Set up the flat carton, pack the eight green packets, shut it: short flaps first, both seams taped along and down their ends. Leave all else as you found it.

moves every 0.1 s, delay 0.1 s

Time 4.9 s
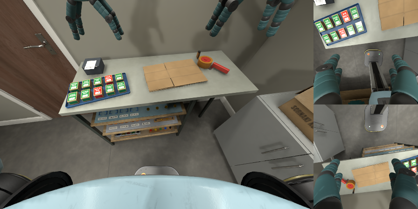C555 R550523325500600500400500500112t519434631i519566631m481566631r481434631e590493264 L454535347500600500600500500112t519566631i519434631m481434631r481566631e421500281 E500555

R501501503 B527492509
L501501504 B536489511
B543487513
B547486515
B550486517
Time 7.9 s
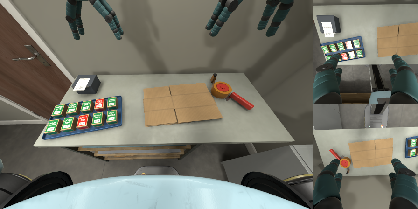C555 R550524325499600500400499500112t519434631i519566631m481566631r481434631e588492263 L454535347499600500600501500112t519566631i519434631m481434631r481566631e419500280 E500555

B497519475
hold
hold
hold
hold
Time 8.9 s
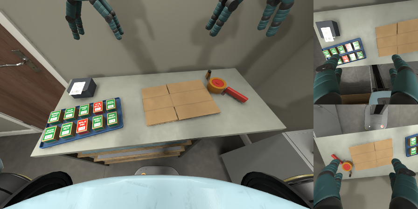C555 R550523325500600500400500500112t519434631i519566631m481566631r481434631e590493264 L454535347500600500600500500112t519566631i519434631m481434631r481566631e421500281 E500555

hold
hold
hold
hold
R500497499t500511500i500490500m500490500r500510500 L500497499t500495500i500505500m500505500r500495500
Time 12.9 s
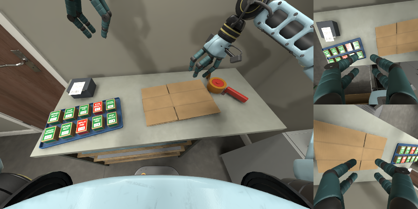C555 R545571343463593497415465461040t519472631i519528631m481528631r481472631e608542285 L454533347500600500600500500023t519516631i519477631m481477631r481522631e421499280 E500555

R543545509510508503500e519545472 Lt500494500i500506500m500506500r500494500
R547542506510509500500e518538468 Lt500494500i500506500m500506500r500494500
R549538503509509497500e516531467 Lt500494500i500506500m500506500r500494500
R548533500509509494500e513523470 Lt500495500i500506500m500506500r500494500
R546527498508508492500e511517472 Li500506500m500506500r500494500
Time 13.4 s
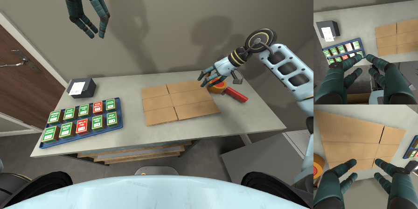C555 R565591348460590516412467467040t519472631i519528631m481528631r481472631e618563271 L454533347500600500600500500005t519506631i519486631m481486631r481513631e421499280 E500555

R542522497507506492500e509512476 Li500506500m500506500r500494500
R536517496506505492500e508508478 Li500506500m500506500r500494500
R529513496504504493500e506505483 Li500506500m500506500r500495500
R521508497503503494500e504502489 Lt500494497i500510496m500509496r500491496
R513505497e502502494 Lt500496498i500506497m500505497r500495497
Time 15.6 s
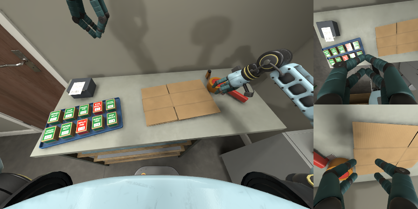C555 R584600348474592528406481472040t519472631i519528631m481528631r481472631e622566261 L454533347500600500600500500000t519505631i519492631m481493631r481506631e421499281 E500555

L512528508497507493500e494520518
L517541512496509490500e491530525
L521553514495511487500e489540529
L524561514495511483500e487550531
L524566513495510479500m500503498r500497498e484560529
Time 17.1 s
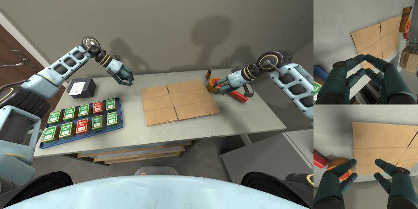C555 R584600347474592528406482472040t519472631i519528631m481528631r481472631e622566261 L463600360564577493576436493000t519505631i519492630m481493630r481506630e403561292 E500555

L486518500501494497500e494514491
L493509499e498507496
hold
hold
hold
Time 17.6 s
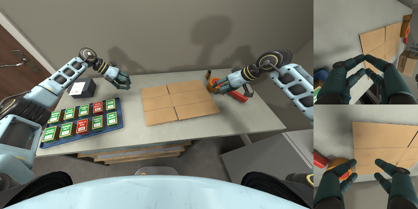C555 R584601347474592528406482472040t519472631i519528631m481528631r481472631e622566261 L459607361567574498574433498000t519505631i519492630m481493630r481506630e400569288 E500555

hold
R500502499e499505502 L500502499e502503502
R500508499e499512502 L500508499e502509502
R500518499e499520501 L499517499e502518502
R499525499e499525501 L499525499e502524501
R499528499e499527501 L499528499e502526501
R499525498e499526501 L500526499e502525501
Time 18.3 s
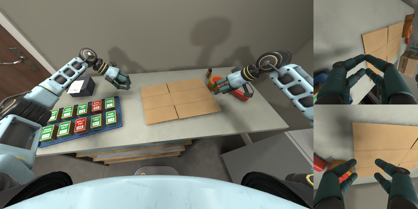C555 R584601348474592528406482472040t519472631i519528631m481528631r481472631e622566261 L459607361567574498574433498000t519505631i519492630m481493630r481506630e400569288 E500555

R500518498e499523502 L500518498e501521502
hold
hold
hold
R499500499
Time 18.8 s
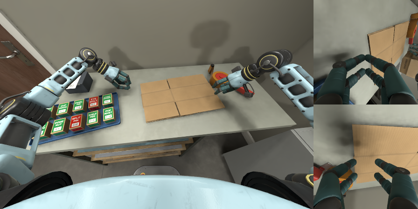C555 R584601347474592528406482472040t519472631i519528631m481528631r481472631e622566261 L459607361567574498574433498000t519505631i519492630m481493630r481506630e400568288 E500555

hold
hold
R507505490501501499500 L507501494500501500500
R513512482501502499500 L513501490500502500500
R513521482 L512501490
R507527488 L507500493
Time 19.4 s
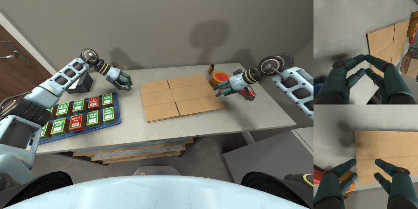C555 R586603344475592529405483474040t519472631i519528631m481528631r481472631e624565257 L462607359567574497574433497000t519505631i519492630m481493630r481506630e400569288 E500555

R501528495
R497524497500501500500 L500500499
R490515493500504500500
R482507487500507500500
R476501481500511500500
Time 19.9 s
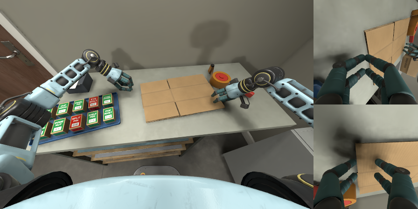C555 R586613342476592530404482476040t519472631i519528631m481528631r481472631e625564253 L463607358567574497574433497000t519505631i519492630m481493630r481506630e400569287 E500555

R473499478500514500500
R472499478500515500500
R473500479500514500500
R481500485500510501500
hold
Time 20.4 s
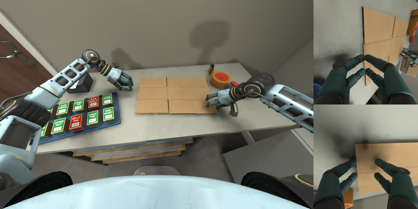C555 R575613334483592534402483495040t519472631i519528631m481528631r481472631e626561250 L463607358567574497574433497000t519505631i519492630m481493630r481506630e400569288 E500555

hold
R499499498
R499499499500500500500
hold
hold
R506496502498500503500i500495500m500495500r500505500 L500501499
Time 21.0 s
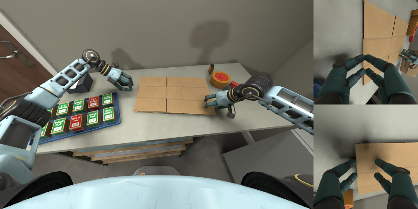C555 R573613332483592535402482498040t519472631i519528631m481528631r481472631e626561250 L463607358567574497574433497000t519505631i519492630m481493630r481506630e400569288 E500555

R512492507496499506500 L501503500
R515492514494498511500 L502504500
R514494520492497515500i500495500m500495500r500505500 L503504500
R512497524490497518500i500495500m500495500r500505500 L503504500
R511498525490497519500m500495500r500505500 L502504500
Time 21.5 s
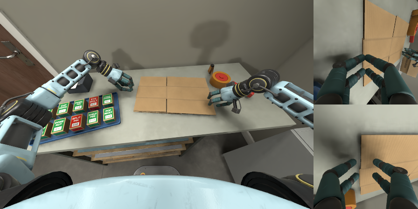C555 R577611336472592528404472498035t519472631i519523631m481523631r481477631e626562252 L463608359567574497574433497000t519505631i519492630m481493630r481506630e400570288 E500555

R510498525490497519500i500495500m500495500r500505500 L502504500500501500500
R510498525490497519500i500495500m500495500r500505500 L502505500
R510498525489497519500m500495500r500505500 L502505500
R509500524490497519500i500495500m500495500r500505500 L502507500i500504499
R507505519492498515500i500495500m500495500r500505500 L502510500
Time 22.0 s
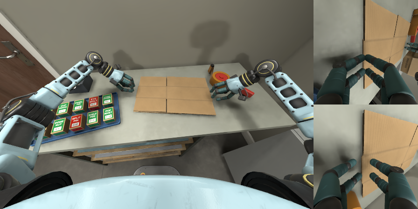C555 R582610347446583512416446501028t519472631i519516631m481516631r481484631e618573264 L464610359567574496574433496000t519505631i519492630m481493630r481506630e402570289 E500555

R504511513494498511500m500495500r500505500 L502514500
R502515507i500495500m500495500r500505500 L505514499
R499516503i500495500m500495500r500505500 L509511498i500504498
R494512500i500495500m500495500r500505500 L512506498
R490508500i500495500m500495500r500505500 L513503498
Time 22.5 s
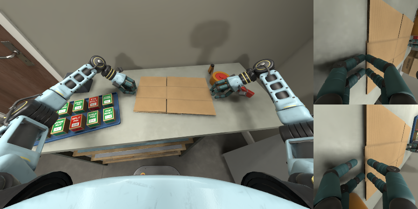C555 R584614353433574503426433503018t519476630i519510631m481509631r481491631e611576275 L466616359567574496574433496000t519505631i519492631m481493630r481506630e403572289 E500555

R490504500t500497502i500497500m500498500r500502500 L510501499
R491498500t500505500i500488494m500488494r500512494 L507500500
R493490500t500515496i500475485m500474484r500526484 Lt500496499
R493482499t500510497i500483490m500480489r500521488 L502500499
R492472499500500501500t500503499i500495498m500488494r500516493
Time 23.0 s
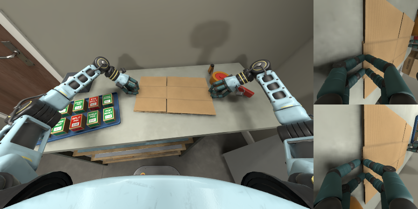C555 R581613353434575503425434504000t519485629i519496626m481503630r481492631e611576275 L470616359567575496574433496000t519504631i519491630m481492630r481506630e404573290 E500555

R489466498t500495501i500506503m500499499r500507497 Lm500505499r500497499
R485461499t500499502i500509505m500503501r500500499 L501500498
R480458500t500500502r500501499 L500501498t500498499r500497499
R475456500i500505503r500503499 L499501499
R471456500t500503501m500501501r500505498 L498501499i500504498r500497499
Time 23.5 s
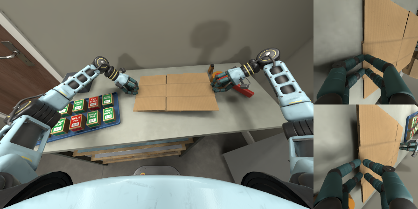C555 R577598354434575504425434505004t519483631i519503630m481504630r481481634e611571276 L469616359566575496575433496000t519504631i519491631m481492631r481505630e404573290 E500555

R466459500t500506498i500493497m500494497r500516494 L498501499
R460462501 L499501499m500506498r500497499
R455467501m500494497r500518494 L499502499t500497498i500510496m500510496r500493497
R456469502t500504499i500495498m500496498r500515495 L498504499500500500500t500495498i500511496m500511496r500492497
R457474502t500502500i500497499m500497500r500510497 L498505499t500496498i500512496m500512495r500491496
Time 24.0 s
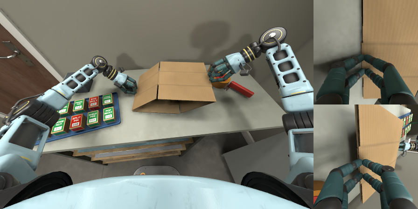C554 R566583354434575503425434504000t519486630i519500629m481500628r481487631e609569281 L468615360567574496574433496000t519503630i519490630m481492631r481504630e404572290 E500555

R455480502m500497499 L498506499t500494498i500513495m500513495r500490496
R455486502500500500500 L497505499t500493497i500514494m500514494r500489495
R455492501500500499500 L495503499t500492497i500516493m500515493r500488495
R457497501500500497500t500501499i500495497m500493497r500508497 L491498498500500498500t500492496i500517492m500516492r500487494
R459501501500500495500t500501500i500493496m500491496r500508497 L485491497500500496500t500490495i500519491m500518491r500485493
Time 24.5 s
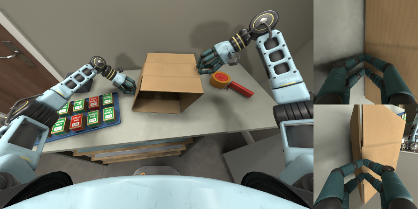C554 R549573355434575503425434504000t519489629i519501630m481504630r481492630e604566288 L466616360567574496574433496000t519503630i519492631m481493631r481504629e403573290 E500555

R458504501500500492500t500501500i500491495m500489495r500508497 L473479495500500491500t500489494m500519490r500483491
R456506501499500489500t500501501i500489495m500487494r500509497 L463470492499500487500t500488494i500520490
R452510501499500486500t500499501i500489495m500488494r500507497 L458468489499500482500t500487494i500521489m500521489r500481490
R449515502499500484500t500496502i500492497m500491496r500503499 L458470487499500479500t500487493i500523488m500522488r500480489
R449522502499501483500 L459475485499501478500t500486492i500524487m500523487r500479488
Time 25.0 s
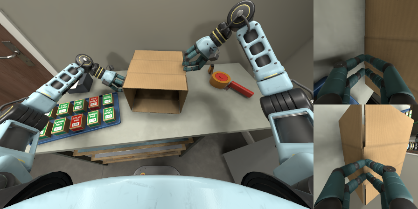C554 R532572356443582503418443504000t518493627i519504630m481506631r481495628e595563296 L455607357576565496565424496000t519503630i519493631m481493631r481504630e397572284 E500555

R452528501499501482500t500497504i500502501m500498500r500499503 L461477485498501477500t500485492i500525486m500524486r500478487
R457532501499501482500m500499500 L465480486498501478500t500491495i500516491m500516491r500486492
R464532501500500484500t500501502m500497499r500499503 L471483487499500479500t500498499i500506497m500505497r500496498
R476520501501500489500t500504500r500501501 L481488490499500486500t500500499i500504498m500503498r500499499
R487510499t500505500r500502500 Li500503498m500503498
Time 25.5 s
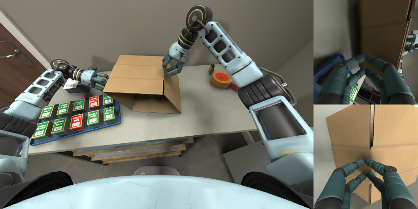C555 R511582357466594501406466505000t518490631i519506631m481510633r481494631e576559303 L439597351594535495535406498000t519504631i519492631m481493631r481504630e391573276 E500555

Rt500505500 Lt500499499
Rt500504498i500491496m500487495r500509496 L501499498500501499500
Rt500502498i500492497m500490496r500506497
Rt500501498i500494497m500491496r500504497
Ri500495498r500504498
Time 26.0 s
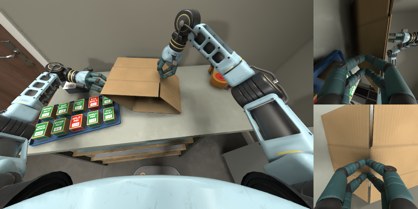C555 R509583357470595502405469505000t518492631i519505631m481508632r481496631e575558304 L437596350595531495531405498000t519505630i519492631m481492631r481505630e391573276 E500555

R503498499500500504500t500502499i500496498m500493497r500503498 L503499500t500499500i500503499m500503499r500499499
R510494498501500515500t500499500i500501499m500498498r500499500 L508499502500500498500t500504500i500499499m500499499r500503499
R516491498501500526500t500495500i500507500m500504499r500493500 L514498504500500497500t500510500i500493500m500493500r500509500
R522488498502500535500t500493500i500510500m500508499r500490500 L519498505500500496500t500512501i500491501m500491501r500511501
R524487497502500539500m500507500r500492500 L521498506500499496500t500509501m500492501r500509501
